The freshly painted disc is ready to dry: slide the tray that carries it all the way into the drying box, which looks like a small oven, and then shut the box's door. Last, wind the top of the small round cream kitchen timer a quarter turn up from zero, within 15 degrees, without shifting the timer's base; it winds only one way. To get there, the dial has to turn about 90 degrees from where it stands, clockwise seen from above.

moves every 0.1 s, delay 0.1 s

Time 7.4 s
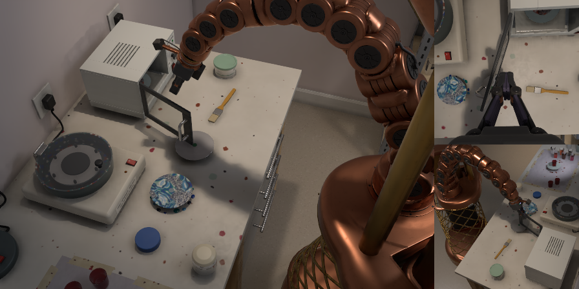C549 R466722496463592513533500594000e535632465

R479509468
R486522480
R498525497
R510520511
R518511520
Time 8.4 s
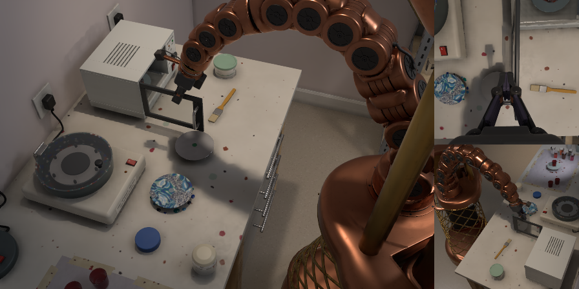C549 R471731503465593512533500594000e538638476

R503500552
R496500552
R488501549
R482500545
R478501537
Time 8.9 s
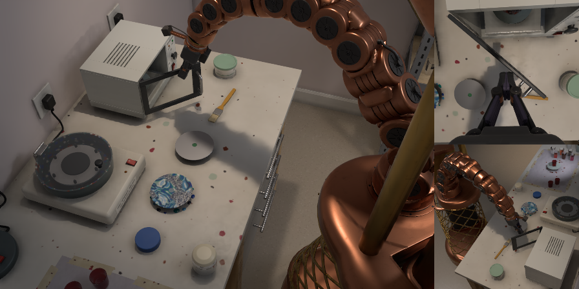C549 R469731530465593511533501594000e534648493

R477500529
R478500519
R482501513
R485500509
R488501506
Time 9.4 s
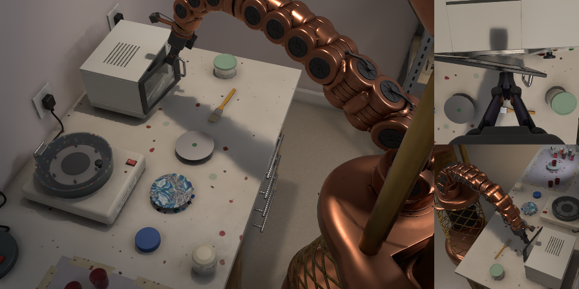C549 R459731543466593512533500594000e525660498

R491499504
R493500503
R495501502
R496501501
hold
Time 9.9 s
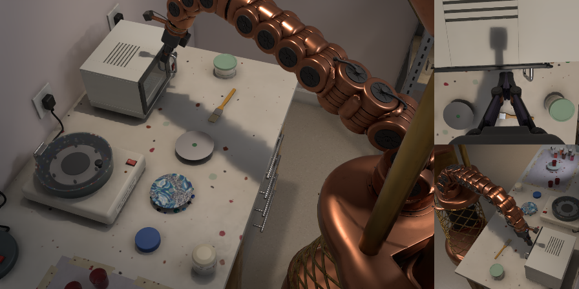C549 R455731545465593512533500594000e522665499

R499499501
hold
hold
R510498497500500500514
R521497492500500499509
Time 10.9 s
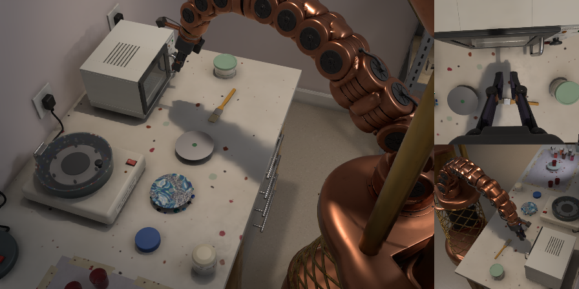C549 R469730530468594511534500594016e535647489

R509504447498500495510
R508504448498500495500
R508505447497500495510
R507504446497499496500
R507504447498500496511
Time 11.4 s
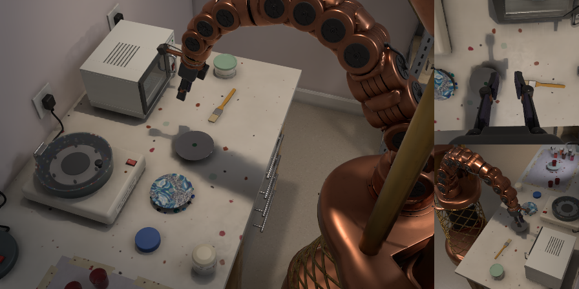C549 R473732501475596509534499594035e535638473

R507505447498500496500
R507503446498500496511
R507504446497500496500
R506504446497500496510
R507505446497500495500
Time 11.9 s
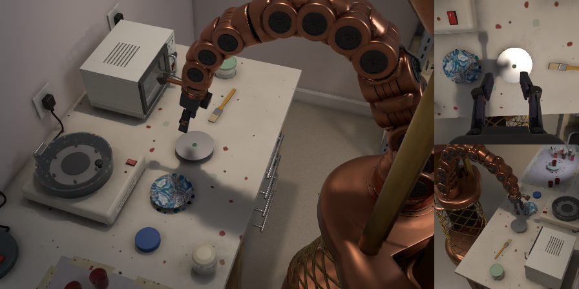C549 R477735472481598507533500594050e534634454

R507505445498500496510
R506504446498500496500
R506503446498500496511
R506504446498500496500
R507504445498500496510
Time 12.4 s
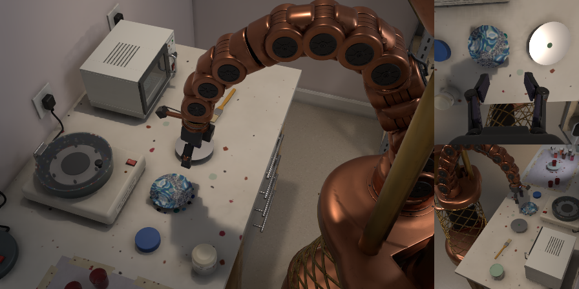C549 R481737444487599505534499594069e532633433

R507505445498500496500
R508505445498500496510
R508505445498500496500
R507504445497500496511
R506505446497499497500
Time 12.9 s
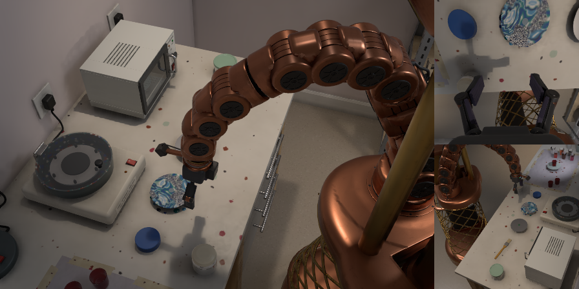C549 R485739415494600503534499594084e532634412

R506506447498499497509
R506511450498500497500
R505518455498500497500
R504523468498500497500
R503523482
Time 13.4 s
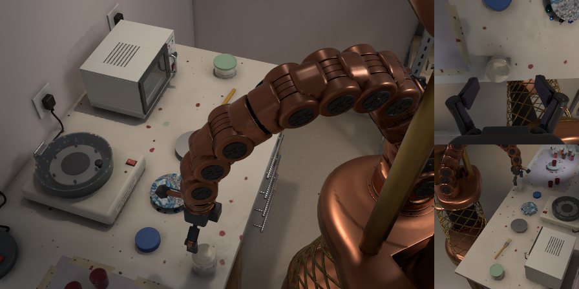C549 R489745390499600501533499594095e530641396

R501515493
R500506497
hold
R500500500
R500500500500500500495
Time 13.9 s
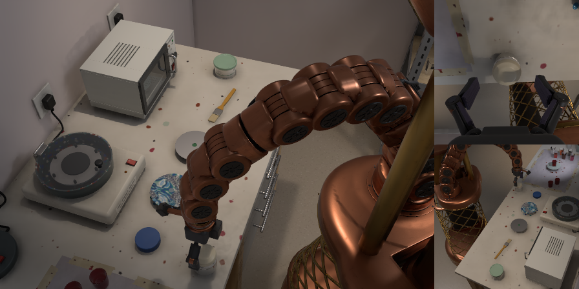C549 R489751387500600500533500594095e529643395

R501506500
R503513500500500500485
R502517500
R501517500500500501487
R501513500
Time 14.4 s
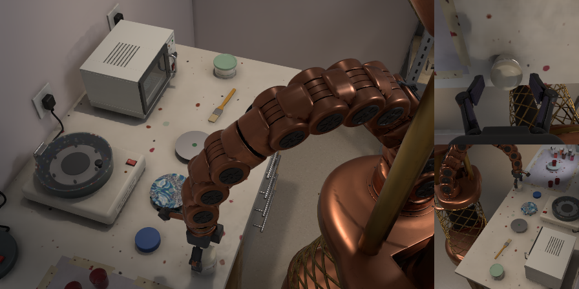C549 R490757387500600500533500594077e527648394

R501508500500500500500
R500504500
hold
R500499500500500500480
hold
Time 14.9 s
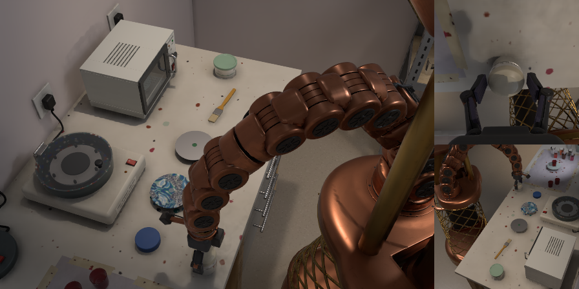C549 R490760387500600500533500594071e526649394

hold
hold
hold
hold
hold
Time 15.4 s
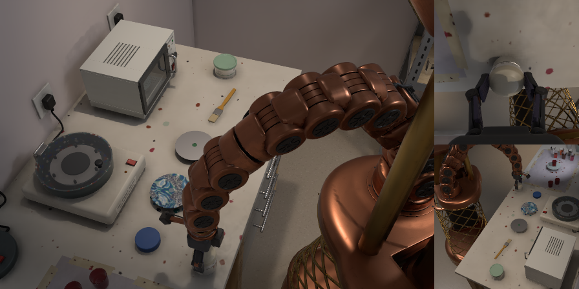C549 R490760387500600500533500594061e526649394

hold
R500502500
R500504500500502500500
R500504500500510500500e498502502
R500504500500520500500
R500504500500534500500
R500504500500546500500
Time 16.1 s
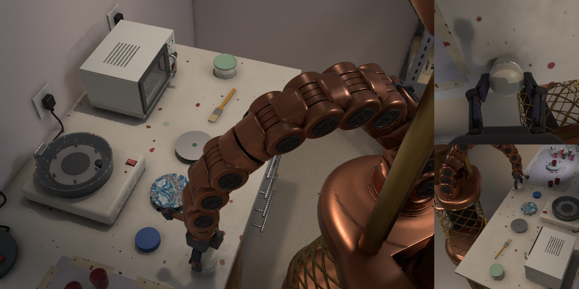C549 R490760387500600500559500581061e526649393

R500504500500552500500
R500504500500554501500
R500504500500554501500
R500504500500551500500
R500504500500543501500
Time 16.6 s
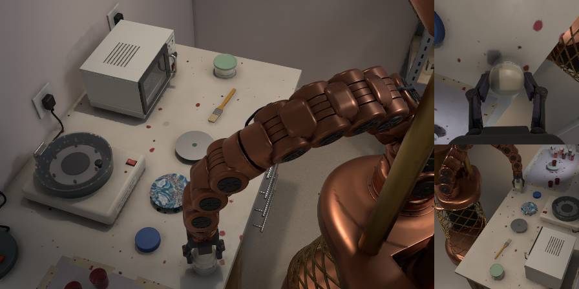C549 R490760387501600500600499498061e529651390

R500504500500533501500
R500504500500521500500
R500504500500511501500
R500504500500505501500
hold
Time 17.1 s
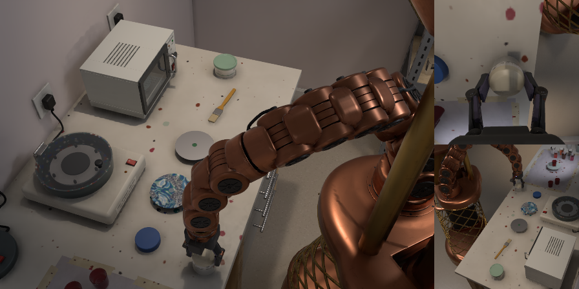C549 R490760387500600500593500464061e530652389

hold
R500500500500500500500
hold
hold
hold
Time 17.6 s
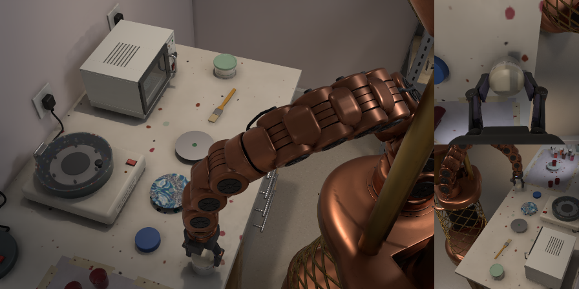C549 R490760387500600500593500464061e530652389

hold
R500500500500500500515
R500500500500500500513
hold
R501500501
hold
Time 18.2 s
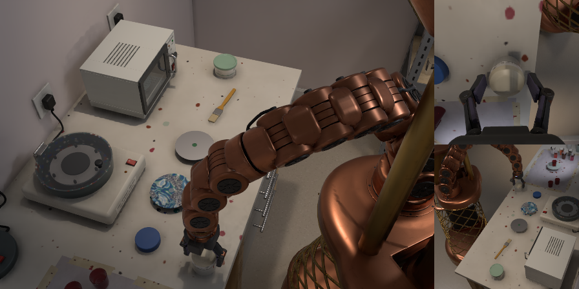C549 R490760387500600500593500464074e530652389

hold
R500499500500500500522
R500494500
R501487500
R501475500
R500465501
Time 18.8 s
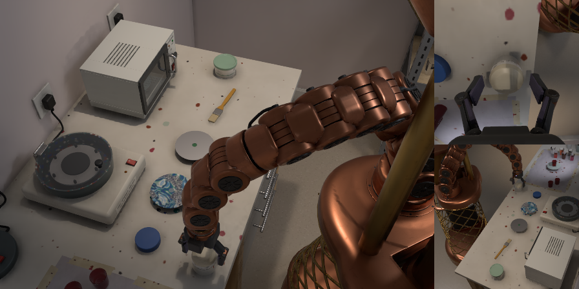C549 R490756387500600500593500464089e532648389

R500460501
R500462500
R501469499
R499478500500500500500
R499488500
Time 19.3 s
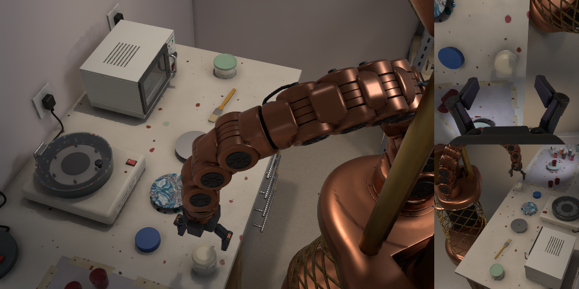C549 R490739387500600500593500464096e537639390

hold
hold
hold
hold
hold
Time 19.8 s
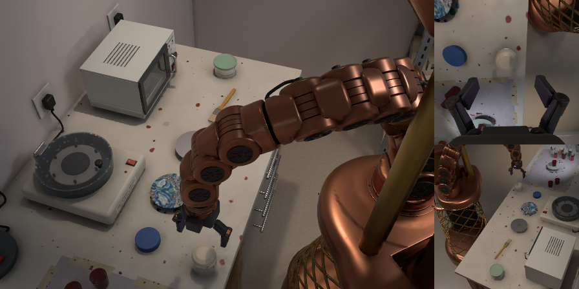C549 R490736387500600500593500464096e538637390

hold
hold
hold
hold
hold
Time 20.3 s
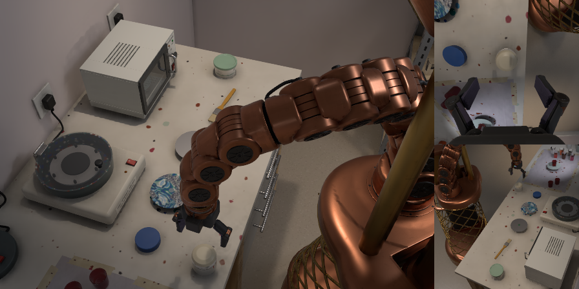C549 R490736387500600500593500464096e538637390

done
